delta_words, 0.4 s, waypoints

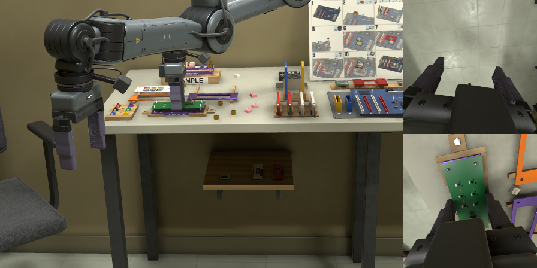R -95 584 1840, 1 100 0, 10 0 99, 60. L -236 447 1134, 0 100 0, 37 0 93, 94. Base. Camera 616, -2 35 94, 100 5 0

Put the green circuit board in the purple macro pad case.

R down 10 close 6 B500500500
